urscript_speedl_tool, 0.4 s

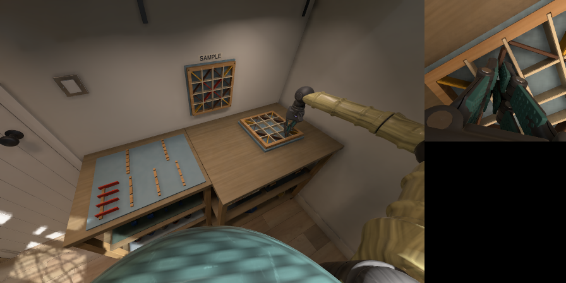R 474 577 694, -2 100 -1, -93 -2 37, 5. Base. Camera 1455, 0 70 71, 100 0 0

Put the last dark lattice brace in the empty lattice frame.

speedl(in_tool([0.002, 0.004, 0.010, 0.00, 0.00, 0.00]), a=5)
rq_move(255)
set_base([0.000, 0.000, 0.000])
